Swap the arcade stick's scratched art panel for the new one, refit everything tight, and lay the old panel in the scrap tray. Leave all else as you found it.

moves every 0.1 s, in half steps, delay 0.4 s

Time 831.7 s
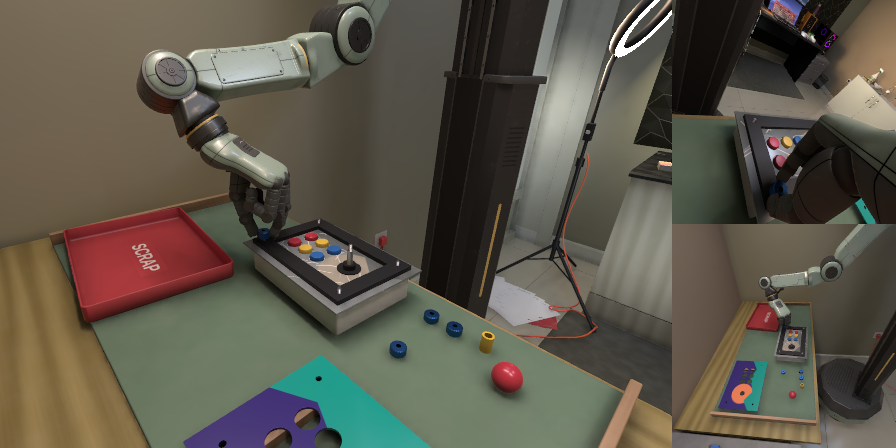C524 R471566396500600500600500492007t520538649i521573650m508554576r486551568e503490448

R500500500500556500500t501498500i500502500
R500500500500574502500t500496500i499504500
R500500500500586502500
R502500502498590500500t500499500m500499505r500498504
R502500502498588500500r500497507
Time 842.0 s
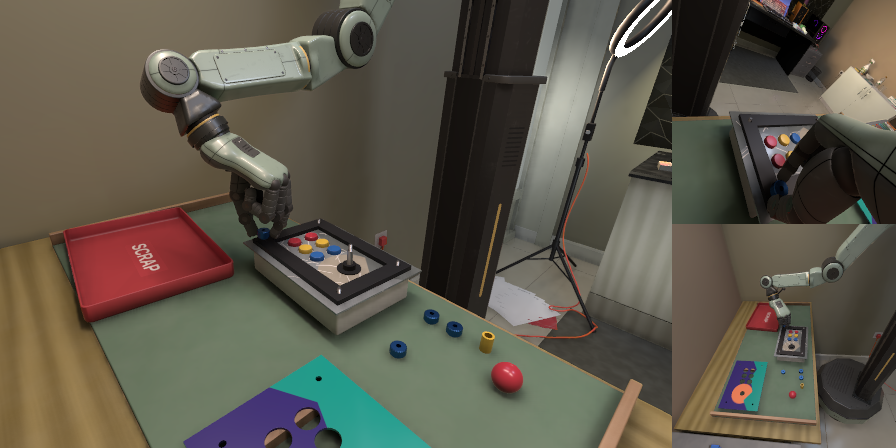C524 R471566396500600500598500478009t519537649i521575650m509554576r486552567e506493453

R500500502498590500500t500498500m500499506r500498505
R500500500498586502500i500500501m500498509r500496508
R500500500500578502500i500501500m499499510r500497509
R500500500500572502500m499500505r500499507
R500500498498570502500m499501504r500500505
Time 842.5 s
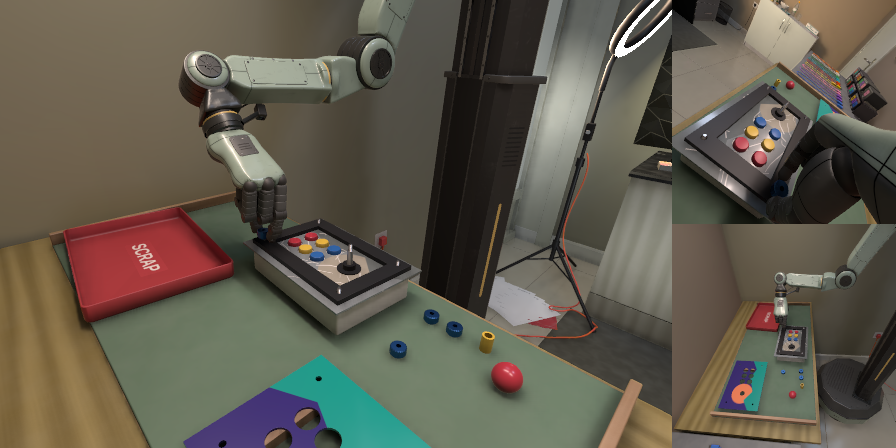C524 R471566396501600501547500412013t519535649i521578650m509554577r487552568e522505469

R500500500498564502500m500500503
R500500500498556502500m500500503
R498500500500554502500m500500502
R498500500500554502500
R500500500500552502500m500500501
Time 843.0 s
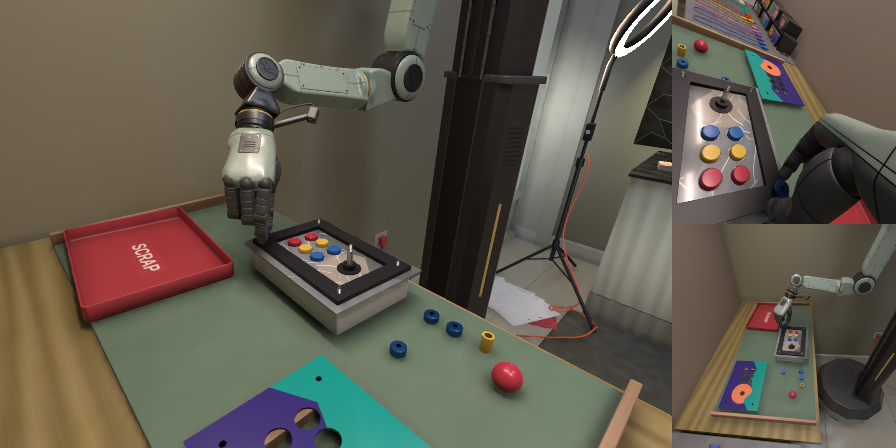C524 R472566396501600500485501401014t519534649i521579650m508553587r487548579e539509480

R500500500500550502500
R500498498500550502500
R500500498500550500500
R500500500500550500500
R500500500500552500500
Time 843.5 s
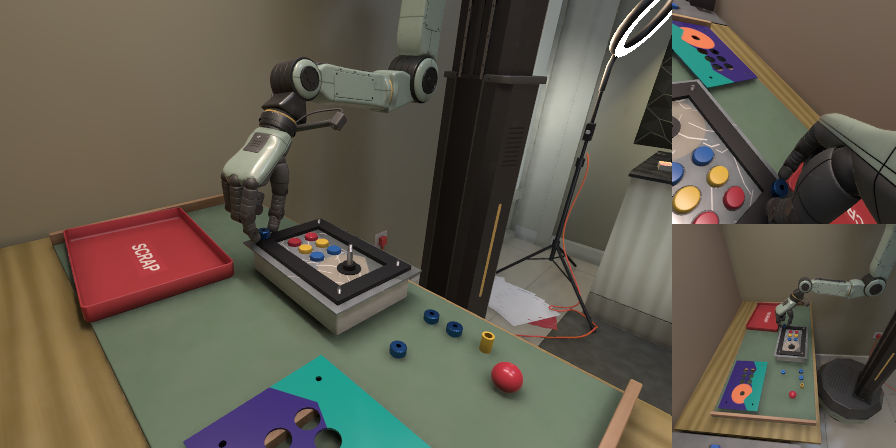C524 R471566396500600500438500421014t519534649i521579650m508552589r487548579e546510485

R500500500500554500500
R500500498500554500500
R500500498500554500500
R500500500502562500500
R500500500502568500500
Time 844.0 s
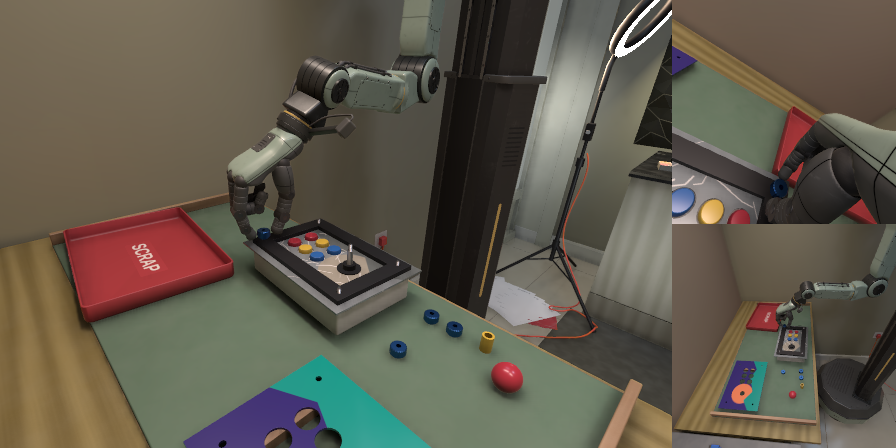C524 R471566396500600500408500460013t519534649i521579650m508552589r487548579e546510483

R500500498502572500500
R502500498500578498500
R500500498500582498500
R500500500502580498500
R500500500502572498500
